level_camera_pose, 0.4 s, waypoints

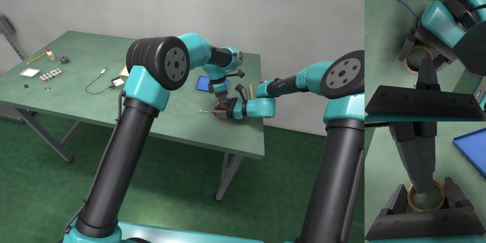R 188 618 601, -83 39 39, 43 0 90, 74. L 185 570 603, 32 92 -23, -5 -23 -97, 0. Camera 1497, 0 77 64, 100 0 0
R547654400417539539543500590074 L546642401532592477495477403000

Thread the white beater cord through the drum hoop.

R547655400417539539543500590067 L546633400546585476497475403000
